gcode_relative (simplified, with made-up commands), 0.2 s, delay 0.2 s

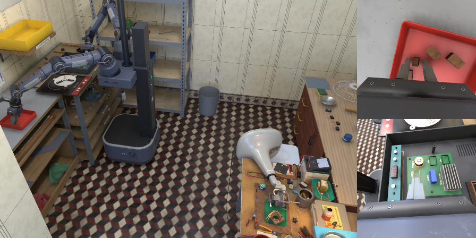R 412 -162 73, -1 71 -71, 100 1 0, 0. L 545 713 23, 23 25 -94, 14 -97 -22, 29. Base. Camera -837 2081 1316, 14 -77 -62, -98 -19 1

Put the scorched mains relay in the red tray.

T1 G91 G1 X0.2 Y-1.5 Z0.7 A-0.7 B0.5 C-0.5 S0.3
T2 G91 G1 X-0.6 Y-0.1 Z5.2 A0.0 B0.0 C0.0 S39.5
